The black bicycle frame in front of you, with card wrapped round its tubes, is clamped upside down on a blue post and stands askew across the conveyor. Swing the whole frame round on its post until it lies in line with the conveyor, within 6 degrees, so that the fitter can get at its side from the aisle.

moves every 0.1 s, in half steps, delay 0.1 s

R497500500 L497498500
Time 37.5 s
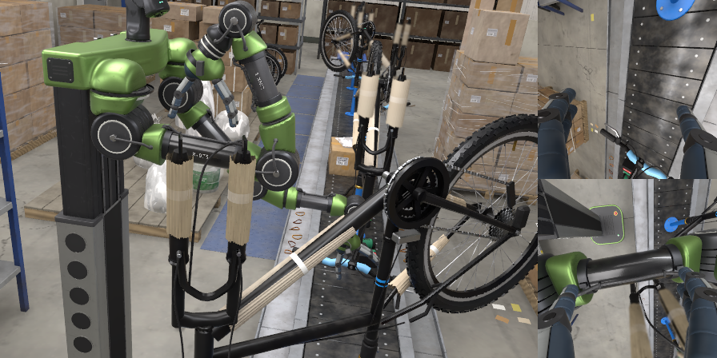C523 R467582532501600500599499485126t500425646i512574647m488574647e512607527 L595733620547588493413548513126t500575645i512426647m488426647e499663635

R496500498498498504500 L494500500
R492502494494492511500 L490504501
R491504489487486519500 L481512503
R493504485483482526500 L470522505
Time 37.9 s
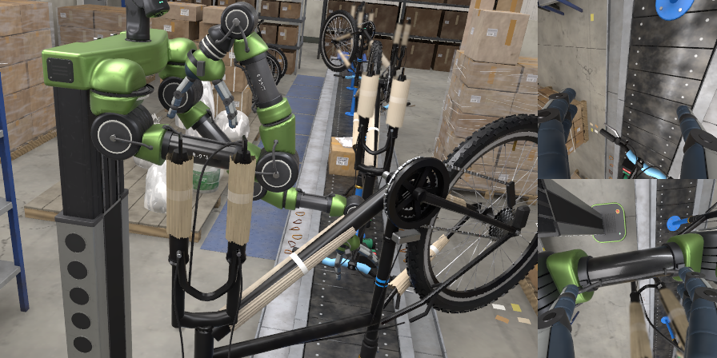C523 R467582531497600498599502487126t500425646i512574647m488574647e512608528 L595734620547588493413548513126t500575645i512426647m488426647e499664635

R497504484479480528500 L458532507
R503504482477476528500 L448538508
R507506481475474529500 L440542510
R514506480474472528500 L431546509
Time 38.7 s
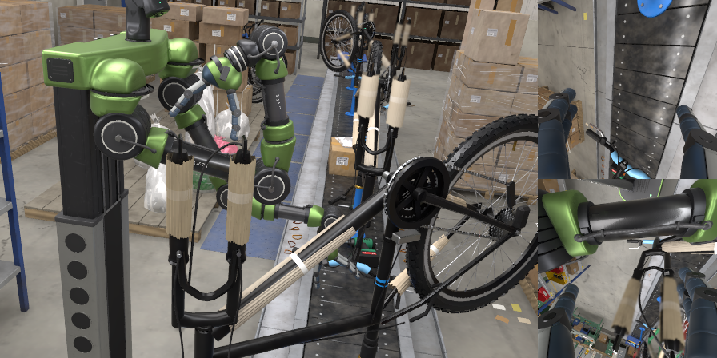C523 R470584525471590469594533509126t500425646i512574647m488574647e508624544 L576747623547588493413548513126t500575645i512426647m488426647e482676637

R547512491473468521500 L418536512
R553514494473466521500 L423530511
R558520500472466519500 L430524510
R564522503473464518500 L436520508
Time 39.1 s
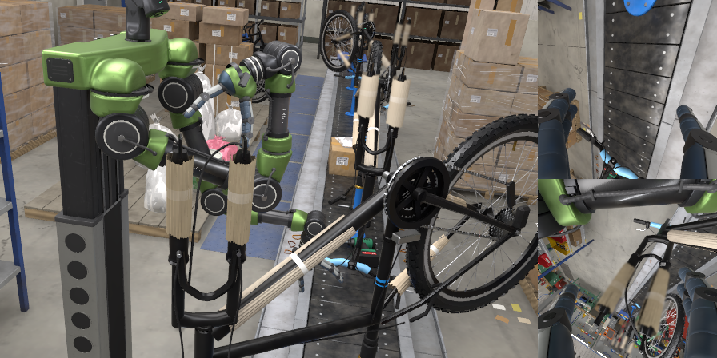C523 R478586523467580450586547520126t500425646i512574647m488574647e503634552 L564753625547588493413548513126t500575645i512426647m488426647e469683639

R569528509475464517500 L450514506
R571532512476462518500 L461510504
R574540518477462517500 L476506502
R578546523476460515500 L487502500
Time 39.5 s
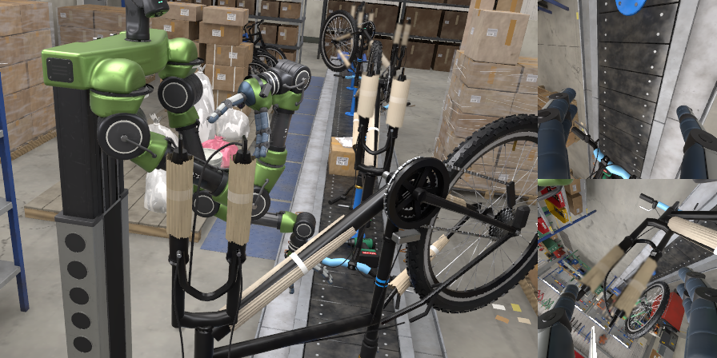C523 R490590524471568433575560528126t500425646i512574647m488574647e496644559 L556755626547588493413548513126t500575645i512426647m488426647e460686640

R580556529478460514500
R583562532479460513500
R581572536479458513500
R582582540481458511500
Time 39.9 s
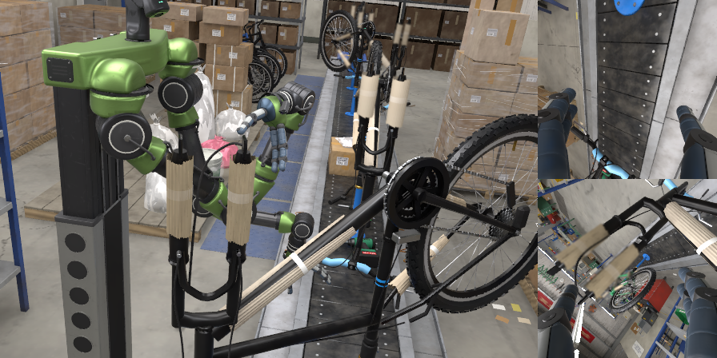C523 R504599528482556419562570535126t500425646i512574647m488574647e487654563 L555756626547588493413548513126t500575645i512426647m488426647e459686641

R581592541482458510500
R579598540485460510500
R575604538487462509500
R571608534488464508500
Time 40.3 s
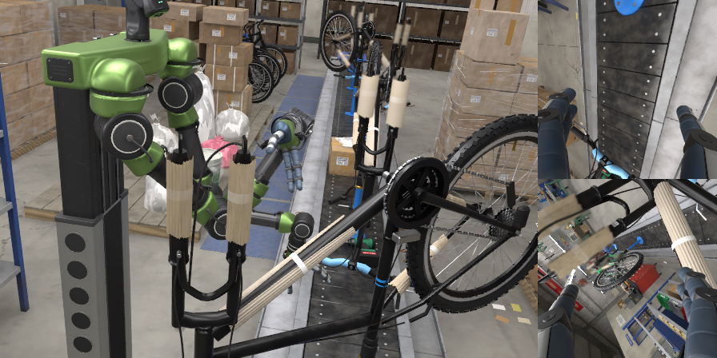C523 R518613534498547411549578540126t500425646i512574647m488574647e476664564 L555756626547588493413548513126t500575645i512426647m488426647e459686641

R569612528491466505500
R567614519493466504500
R563610509494470500500
R557600498497474497500
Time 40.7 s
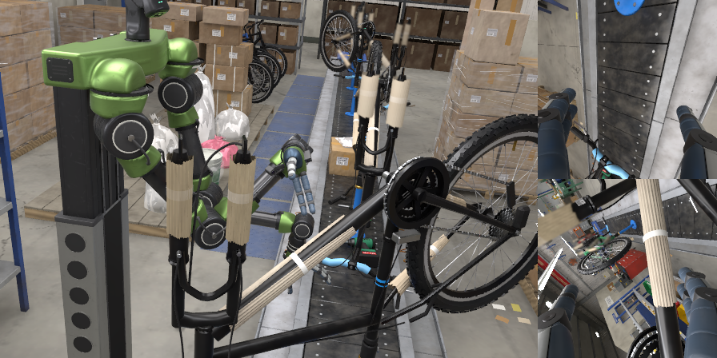C523 R531631539514541410538582543126t500425646i512574647m488574647e467671562 L555756626547588493413548513126t500575645i512426647m488426647e459686641

R552584490499480493500
R544566483499486493500
R531546484500490494500
R516524488
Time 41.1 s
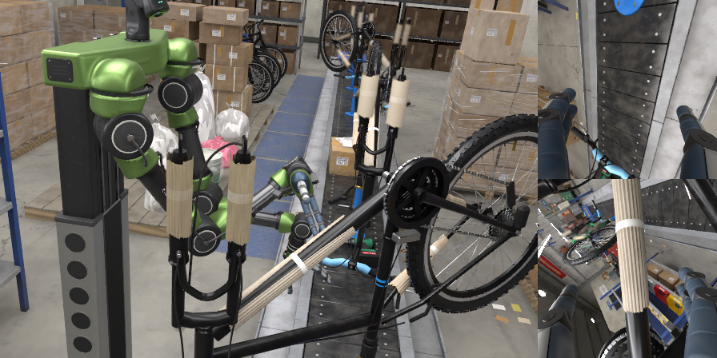C523 R540645538525539411536582545126t500425646i512574647m488574647e463675559 L555756626547588493413548513126t500575645i512426647m488426647e459686641

hold
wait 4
R496498498
L496496498
hold
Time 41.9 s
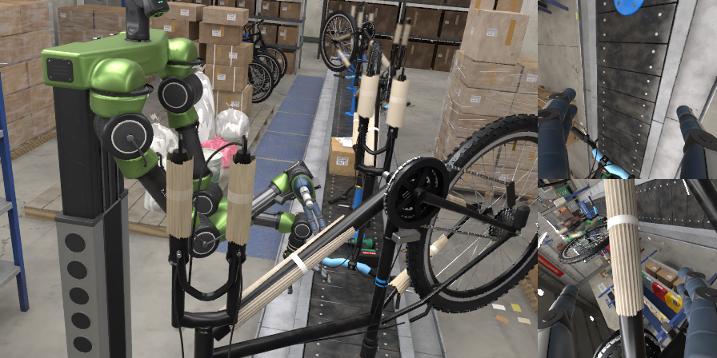C523 R541647537527539412536581547126t500425646i512574647m488574647e462675558 L555756626547588493413548513126t500575645i512426647m488426647e459686641

R496498498
hold
hold
R498500494t500501500i500499500m500499500
R494512478t500509500i500491500m500491500
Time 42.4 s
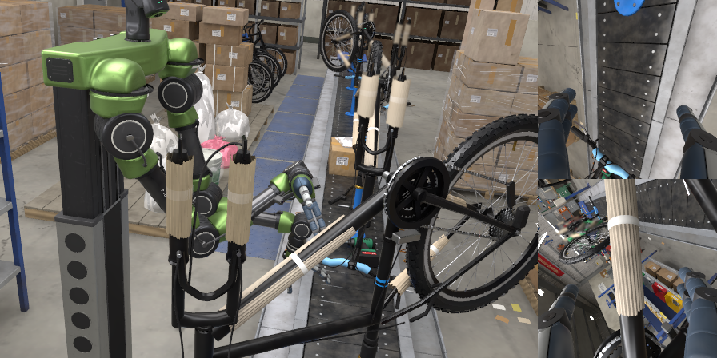C523 R541647537527539412536581547126t500425646i512574647m488574647e462675558 L554756626547588493413548513126t500575645i512426647m488426647e459686641

R493526458t500512500i500488500m500488500
R496538434t500511500i500489500m500489500
R506542418t500511499i500490499m500490499 L499498498
R514544409t500511500i500489500m500489500
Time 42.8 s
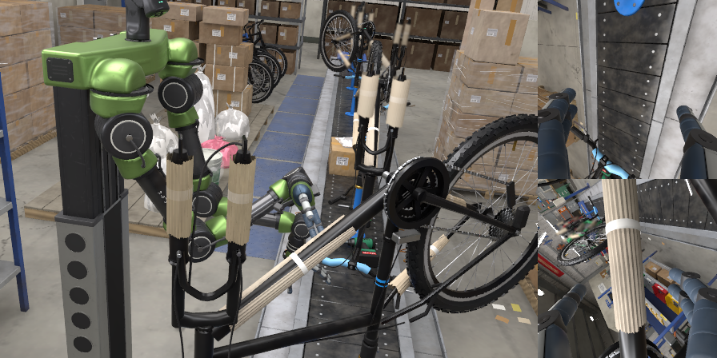C523 R541651530527539412536581546106t500438646i512561647m488561647e460677555 L554756626547588493413548513126t500575645i512426647m488426647e459686641

R519542409t500511500i500489500m500489500
R520538419t500512500i500488500m500488500
R518530432t500511500i500489500m500489500
R514522446t500511500i500489500m500489500
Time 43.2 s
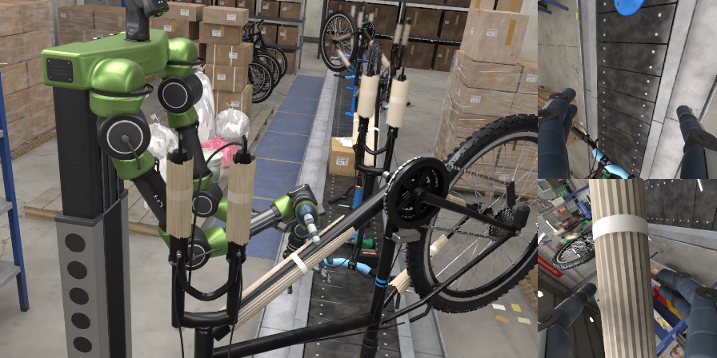C523 R544658516526539412536581546078t500452646i512547647m488547647e458680548 L555756626547588493413548513126t500575645i512426647m488426647e459686641

R509516458t500512500i500488500m500488500
R503510473t500512500i500488500m500488500
Rt500504500i500497500m500497500
Rt500510498i500492499m500492499
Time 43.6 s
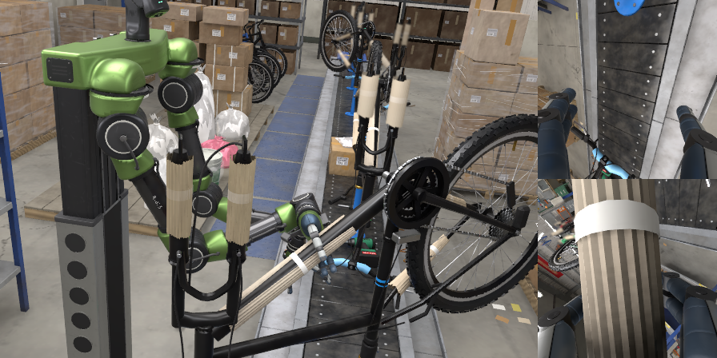C523 R546661509526539412536581546050t500466646i512533647m488533647e457680546 L555756626547588493413548513126t500575645i512426647m488426647e459686641

Rt500504500i500496500m500496500
Rt500509498i500492499m500492499
Rt500520494i500483496m500483496
R500498497502498499500t500499500i500499500m500499500
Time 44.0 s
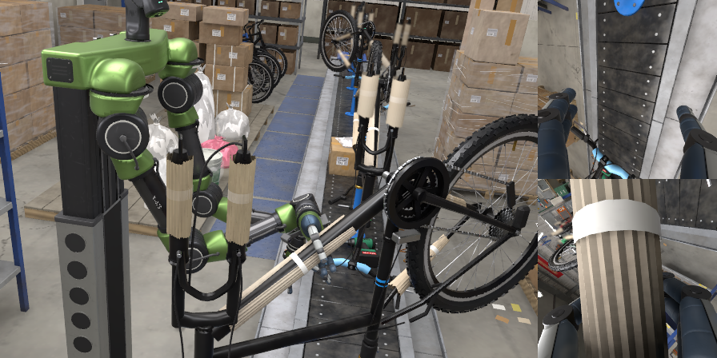C523 R546661509527539412536581546036t500474644i512527646m488527646e457680545 L555756626547588493413548513126t500575645i512426647m488426647e459686641

R505498490502494499500t500493502
R511500482500490500500
R517500477500486500500
R523500472500482500500
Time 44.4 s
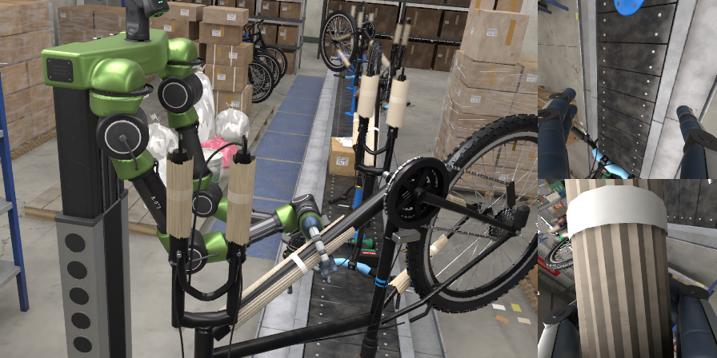C523 R547661507530539413534581548038t500472645i512527646m488527646e457680545 L555756626547588493413548513126t500575645i512426647m488426647e459686641

R529498467500478500500
R537502455500474500500
R548504443501472502500
R560508432504468502500 L502500493
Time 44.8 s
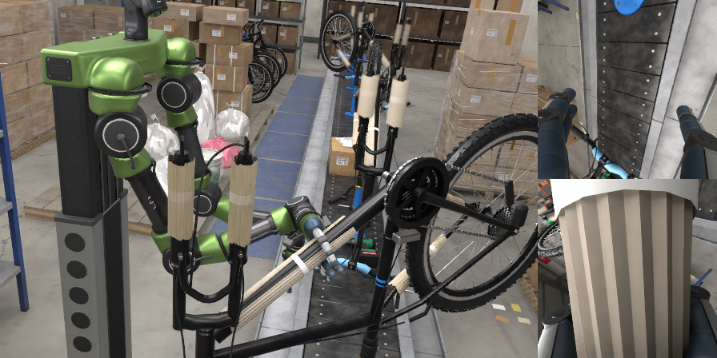C523 R551660505542537417528582551039t500471645i512527646m488528646e454682543 L554755627547588493413548513126t500575645i512426647m488426647e459686641

R571508426505468503500 L502500490
R579510426505466503500i500501500 L503502492
R583510431504464505500
R585510442504464505500
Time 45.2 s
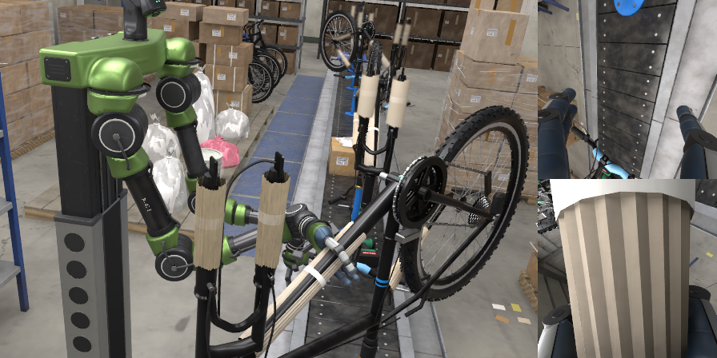C523 R561660496558537427517581555040t500471645i512528646m488528646e451683539 L554755626547588493413548513126t500575645i512426647m488426647e459686640

R584508457503462503500
R582508466501462502500 L498500501
R580506473500462500500
R578504480497464500500 L497498503
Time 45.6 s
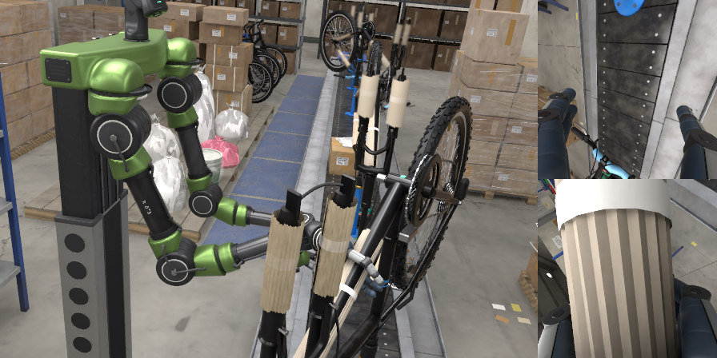C523 R575661489572539443503580559040t500471645i512528646m488528646e453682534 L555756626547588493413548513126t500575645i512426647m488426647e459686640

R576504484497466500500
R572504485498468501500 L500500500
R569506488498472501500
R563506490498476501500
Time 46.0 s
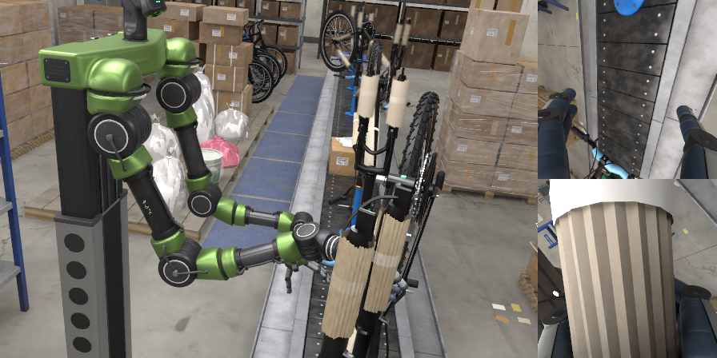C523 R586661487583538459492581559040t500471645i512528646m488528646e456681531 L554755626547588493413548513126t500575645i512426647m488426647e459686641

R556506494498480501500
R547506496500484503500
R537506500500488503500
R527504501498492501500
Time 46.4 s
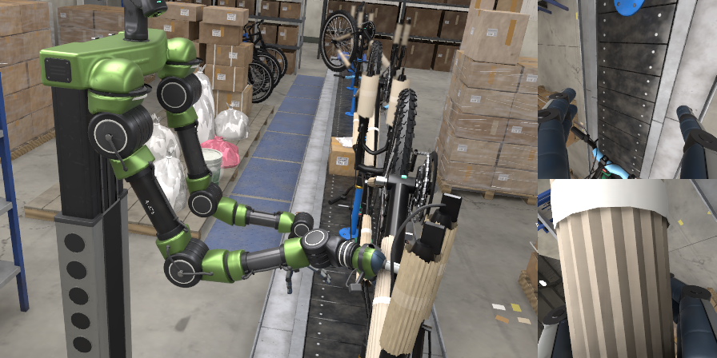C523 R594661486587539469484581557040t500471645i512528646m488528646e461679528 L554756626547588493413548513126t500575645i512426647m488426647e459686640

hold
hold
L498498501
hold
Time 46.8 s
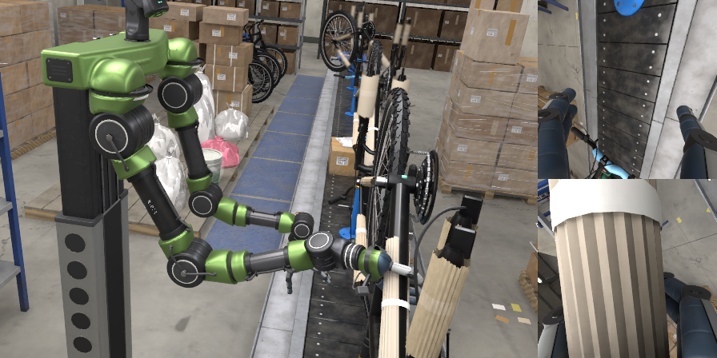C523 R596662486588539472482581556040t500471645i512528646m488528646e462678527 L554756626547588493413548513126t500575645i512426647m488426647e459686641

R501500502
R500500503t500495500i500504500m500505500
R495498504t500485500i500513500m500513500
R490494506t500474499i500520500m500521500
R477488510t500465497i500525500m500525500
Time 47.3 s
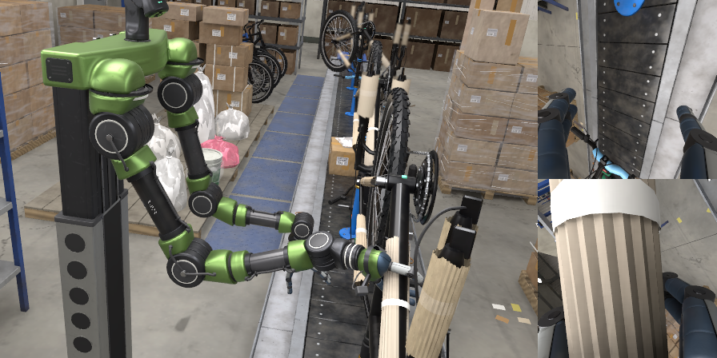C523 R596662486588539472482581556065t500457646i512539647m488539647e462678527 L555756626547588493413548513126t500575645i512426647m488426647e459686641

R461480513t500472499i500527500m500527500
R438472520t500481501i500523501m500523501
R420462524i500515500m500515500 L496498501
R403456531t500495501i500510499m500510499
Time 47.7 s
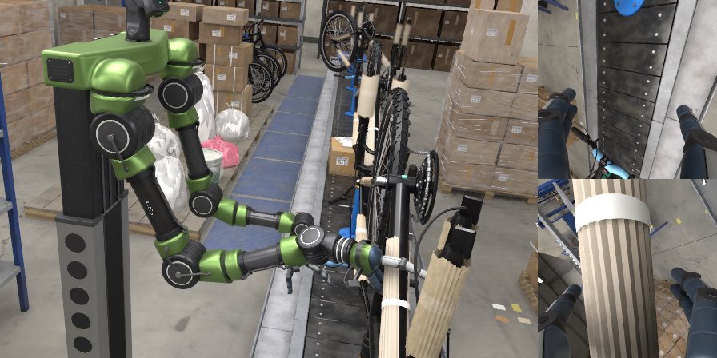C523 R590659488587539471482581556122t500428645i512567648m488567648e458680528 L555756626547588493413548513126t500575645i512426647m488426647e459686641

R391450533
R387448537
R385448538
R393452535
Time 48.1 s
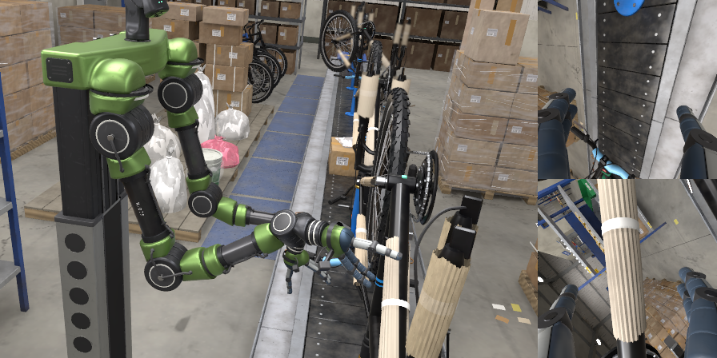C523 R573651494587539471482581556126t500425646i512574647m488574647e447685531 L554756626547588493413548513126t500575645i512426647m488426647e458686641

R404456530
R425466523
R446476517
R467486510
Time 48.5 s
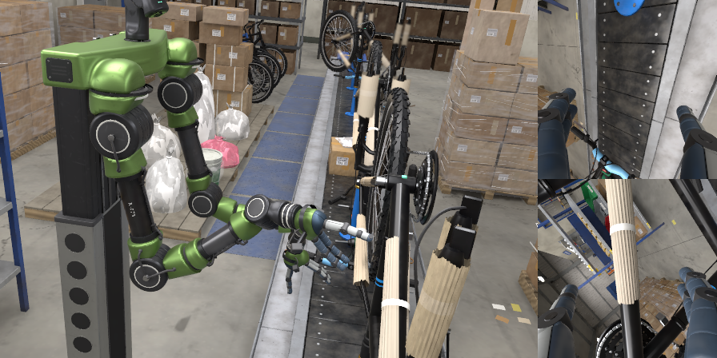C523 R558644499587539471482581556126t500425646i512574646m488574647e437687533 L554756626547588493413548513126t500575645i512426647m488426647e459686641

hold
hold
hold
hold
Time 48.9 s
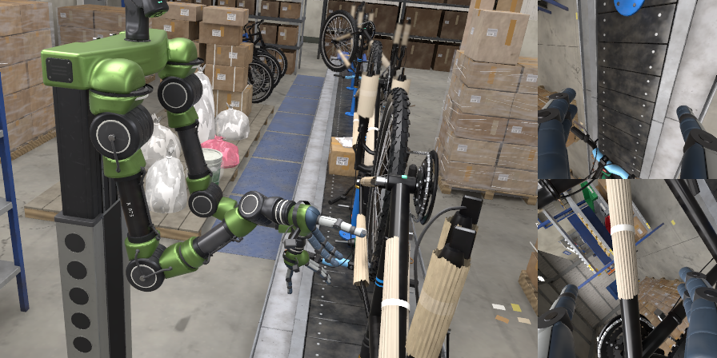C523 R555643500587539471482581556126t500425646i512574646m488574647e434688533 L555756626547588493413548513126t500575645i512426647m488426647e459686641

hold
hold
hold
hold
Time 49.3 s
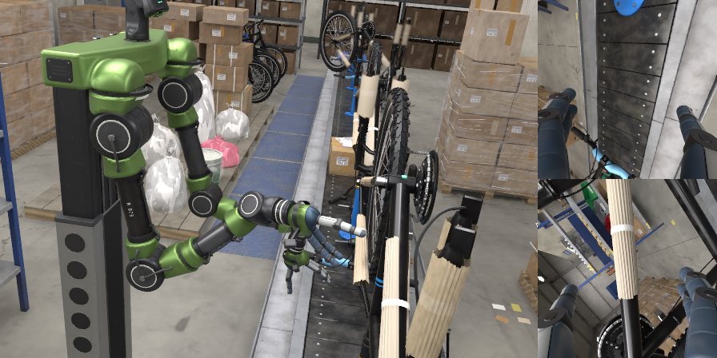C523 R555643500587539471482581556126t500425646i512574646m488574647e434688533 L554756626547588493413548513126t500575645i512426647m488426647e459686641

hold
hold
hold
hold
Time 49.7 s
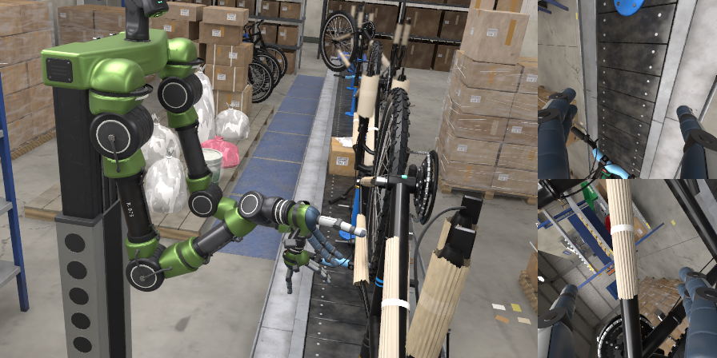C523 R555643500587539471482581556126t500425646i512574646m488574647e434688533 L554756626547588493413548513126t500575645i512426647m488426647e459686641

done
